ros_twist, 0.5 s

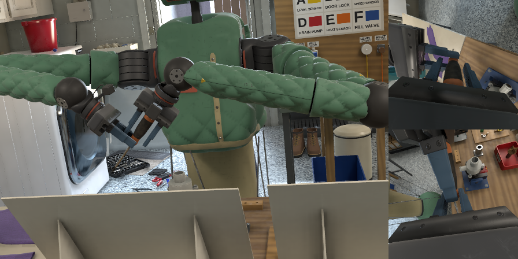R 552 -145 197, 0 71 -70, 100 0 0, 26. L 553 -129 212, 0 -66 -75, 1 75 -66, 50. Camera 1869 259 584, -95 -17 -27, -14 98 -12

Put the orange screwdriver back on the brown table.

right_twist: {linear: {x: 0.000, y: 0.000, z: 0.000}, angular: {x: 0.00, y: 0.00, z: 0.00}}
right_gripper: {position: 0.011}
left_twist: {linear: {x: 0.000, y: 0.029, z: 0.031}, angular: {x: 0.00, y: 0.00, z: 0.00}}
left_gripper: {position: 0.055}
